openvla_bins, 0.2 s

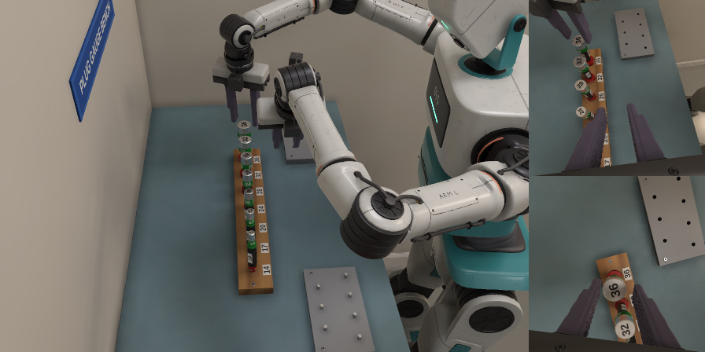R -49 -149 1467, 5 68 74, 94 21 -26, 47. L 47 -75 1235, -3 34 94, 100 -6 5, 31. Base. Camera 991, 0 -76 -65

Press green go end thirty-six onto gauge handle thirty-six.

149 114 127 128 128 128 134 128 128 128 128 128 128 62 128 128 128
